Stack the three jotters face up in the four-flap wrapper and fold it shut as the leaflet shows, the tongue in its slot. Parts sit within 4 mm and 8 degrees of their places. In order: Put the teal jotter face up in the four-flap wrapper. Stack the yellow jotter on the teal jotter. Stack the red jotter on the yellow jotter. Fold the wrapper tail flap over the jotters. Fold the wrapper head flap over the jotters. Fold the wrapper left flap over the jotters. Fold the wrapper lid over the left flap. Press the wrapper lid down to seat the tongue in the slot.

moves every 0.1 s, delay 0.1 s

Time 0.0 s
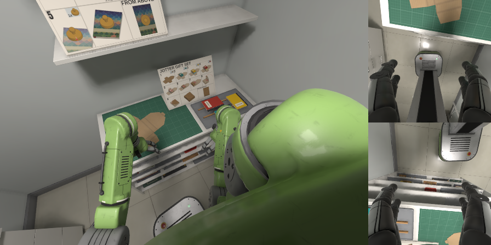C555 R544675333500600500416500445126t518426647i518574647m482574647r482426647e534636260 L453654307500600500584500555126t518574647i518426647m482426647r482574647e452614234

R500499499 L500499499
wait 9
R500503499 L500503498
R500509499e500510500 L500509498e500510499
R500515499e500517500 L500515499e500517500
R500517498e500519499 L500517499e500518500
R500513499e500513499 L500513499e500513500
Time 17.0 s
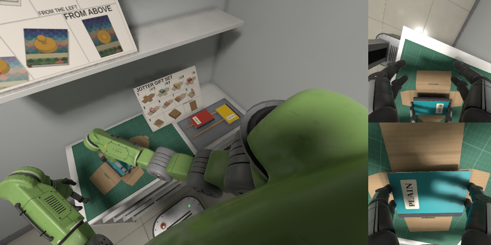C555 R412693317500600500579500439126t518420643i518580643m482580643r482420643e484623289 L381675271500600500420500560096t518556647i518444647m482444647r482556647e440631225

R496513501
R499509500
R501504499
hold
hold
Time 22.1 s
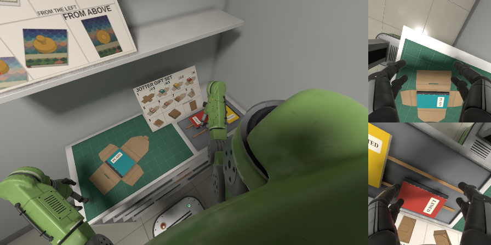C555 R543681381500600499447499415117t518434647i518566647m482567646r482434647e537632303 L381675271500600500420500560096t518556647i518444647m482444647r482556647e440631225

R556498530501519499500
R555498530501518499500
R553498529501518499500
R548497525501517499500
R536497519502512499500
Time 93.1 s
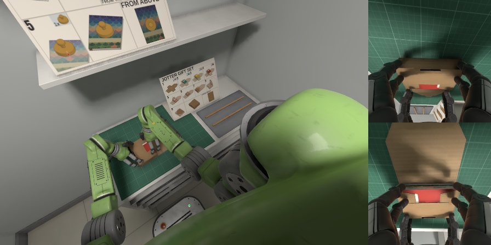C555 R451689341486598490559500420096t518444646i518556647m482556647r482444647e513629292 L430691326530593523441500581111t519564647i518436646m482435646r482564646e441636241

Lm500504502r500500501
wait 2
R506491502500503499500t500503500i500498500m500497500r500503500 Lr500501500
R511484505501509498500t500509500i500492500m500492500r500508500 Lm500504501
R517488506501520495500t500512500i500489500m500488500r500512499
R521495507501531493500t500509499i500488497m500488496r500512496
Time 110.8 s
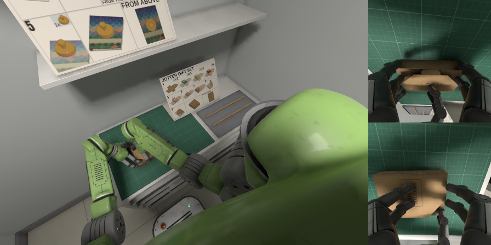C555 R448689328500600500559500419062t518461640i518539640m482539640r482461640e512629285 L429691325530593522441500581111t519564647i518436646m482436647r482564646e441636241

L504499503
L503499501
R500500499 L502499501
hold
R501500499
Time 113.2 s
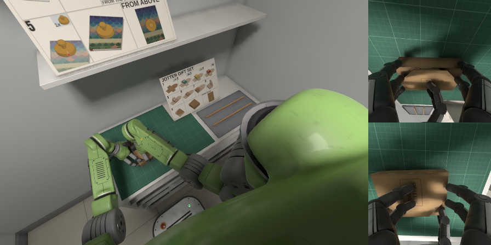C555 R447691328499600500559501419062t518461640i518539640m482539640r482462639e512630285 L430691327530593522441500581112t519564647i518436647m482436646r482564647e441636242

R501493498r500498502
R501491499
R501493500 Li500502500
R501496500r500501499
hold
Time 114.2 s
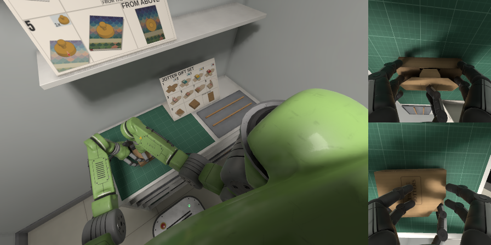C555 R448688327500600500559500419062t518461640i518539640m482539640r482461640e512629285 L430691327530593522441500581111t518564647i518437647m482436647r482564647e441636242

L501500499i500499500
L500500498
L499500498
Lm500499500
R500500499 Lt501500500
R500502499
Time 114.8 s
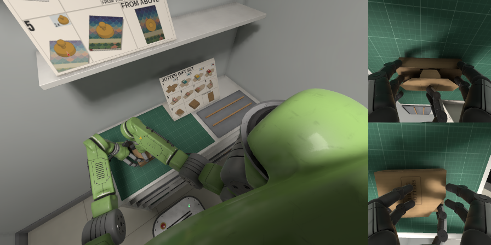C555 R447688327500600500559500419062t518461640i518539640m482539640r482461640e511629284 L430691326530593522441500581111t518563647i518436647m482436647r482564647e441636241

R501503499 Lm500500499
R501503500
R502504500
R502504499r500500501
R502504499
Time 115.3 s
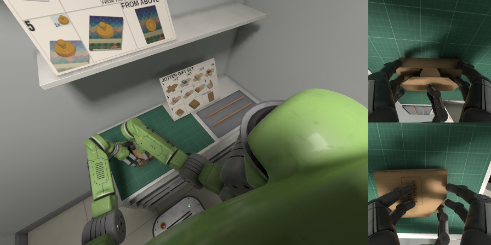C555 R447688328500600500559500419062t518461640i518539640m482539640r482462639e511629285 L429691326530593522441500581111t519563647i518436647m482436646r482564646e441636242

Rr500499502 Lm500500501
hold
hold
Rr500498502
hold
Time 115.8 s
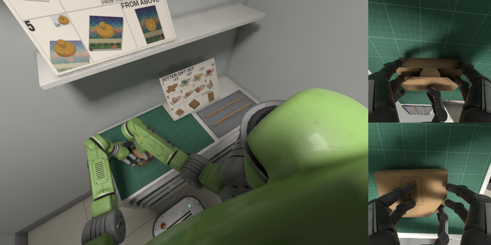C555 R447688328499600500559501419062t518461640i518539640m482539640r482462639e512629285 L429691326530593522441500581111t519563647i518436647m482436647r482564646e441636242

hold
R502501498r500497503
R502498499
R501496499 L500501499m500501500
R501496500
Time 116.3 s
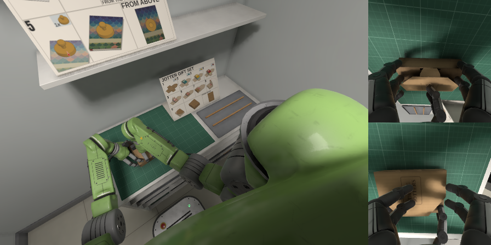C555 R448688328500600500559500419062t518461640i518539640m482539640r482460641e512629285 L429691326530593522441500581111t519563647i518436647m482436647r482564646e441636242

Rr500500499
Rr500501498 L500500499
L499500498m500501500
Rr500501499
L499500498
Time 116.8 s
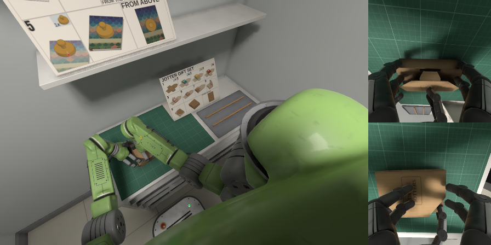C555 R448687328500600500559500419062t518461640i518539640m482539640r482460640e512628285 L429691326530593522441500581111t519563647i518436647m482436647r482564646e441636241

hold
hold
Lm500501500
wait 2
R501502499
R501504499
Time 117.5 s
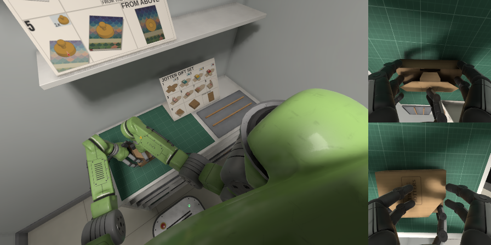C555 R448687328500600500559500419062t518461640i518539640m482539640r482461640e512628285 L429691326530593522441500581111t519563647i518436647m482436646r482564646e441636241

R501504499
R501503500 Lr500500501
hold
R500501499
hold
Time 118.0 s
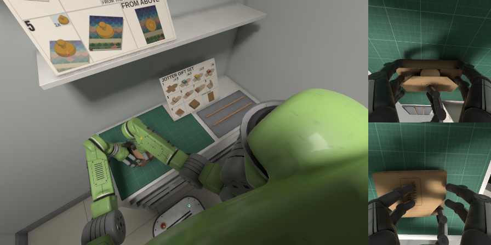C555 R448689328500600500559500419062t518461640i518539640m482539640r482461640e512629285 L429691326530593522441500581111t519563647i518436647m482436646r482564647e441636241

Lm500499500
hold
Lr500500499
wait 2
L502499500m500501500
L503499501
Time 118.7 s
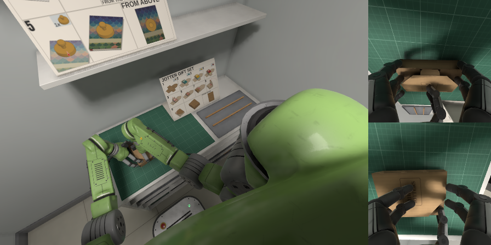C555 R448689328500600500559500419062t518461640i518539640m482539640r482461640e512629285 L429691326530593522441500581111t519563647i518436647m482435646r482564646e441636241

hold
L502499500
hold
R501500500
R501501499r500500501
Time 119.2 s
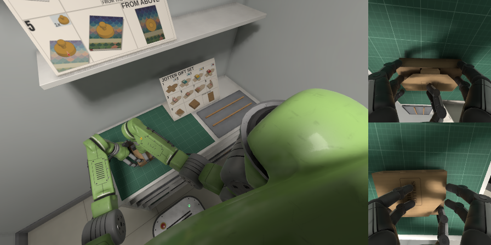C555 R448689328500600500559500419062t518461640i518539640m482539640r482461640e512629285 L430691326530593522441500581111t519563647i518436647m482436646r482564646e441636241

R501503499 Lm500501501
R500504499
R500503499 Lm500499500
R500502499 Lm500499500
R501502499
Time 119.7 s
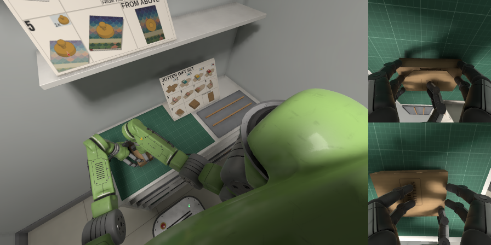C555 R447691328500600500559500419062t518461640i518539640m482539640r482462640e512630285 L430691326530593522441500581111t519563647i518436647m482436647r482564646e441636241

hold
Rr500499500 Lt499501500
Lm500501500
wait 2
R501498498
R501495498
R500494499
R501495500 Lt500500499
R501497500
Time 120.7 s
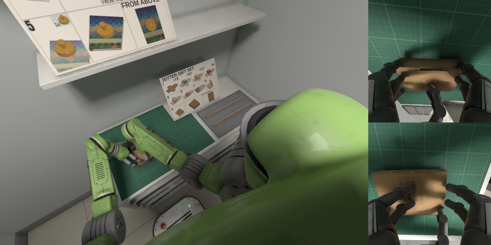C555 R448689327500600500559500419062t518461640i518539640m482539640r482461640e512629284 L430691326530593522441500581112t518564647i518436647m482436647r482564646e441636241

hold
hold
hold
hold
R503490500 L498491497
R507480502 L494483493t500500501
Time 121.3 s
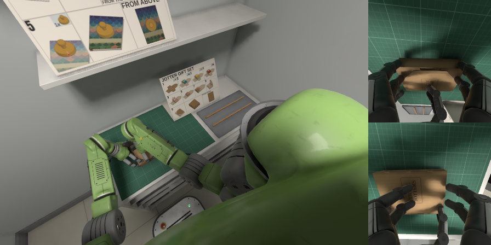C555 R448689328500600500559500419062t518461640i518539640m482539640r482461640e512629285 L430691326530593522441500581112t518564646i518436647m482436647r482564646e441636241

R516474507 L488477486
R526472510 L483473478
R533471512 L480471472
R537472513 L479471469
R537473513 L478472469
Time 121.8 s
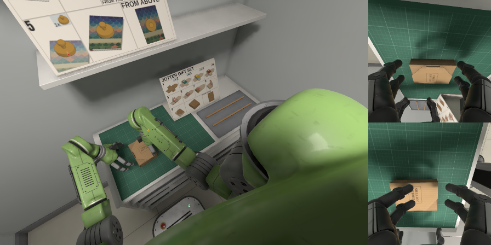C555 R460674333499600500559500419062t518461640i518539640m482539640r482461640e517625283 L421677315530593523441499580112t518564647i518436647m482436647r482564646e440634236

R534475512 L479474472
R526481509 L484480479
R518488506 L490487486
R510494504 L495494492
R504497501
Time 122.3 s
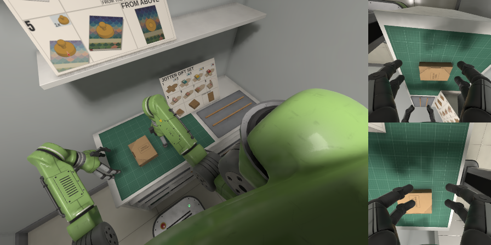C555 R474664338500600500559500419062t518461640i518539640m482539640r482461640e523620282 L412666304530593523441499581112t518564647i518436647m482436647r482564646e439630232

L500499499
hold
hold
hold
hold
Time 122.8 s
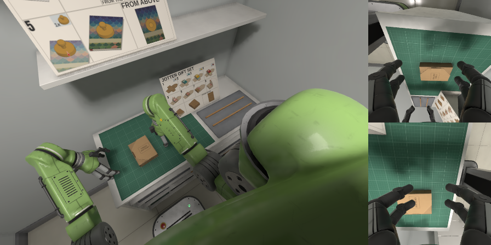C555 R474663338500600500559500419062t518461640i518539640m482539640r482461640e524619282 L412666304530593522441500581112t518564647i518436647m482436647r482564646e439630232

hold
hold
hold
hold
hold
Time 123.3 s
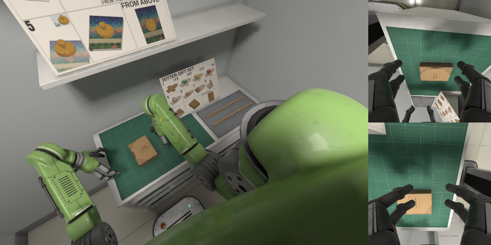C555 R474663338500600500559500419062t518461640i518539640m482539640r482461640e524619282 L412666304530593522441500581112t518564647i518436647m482436647r482564646e439630232

done
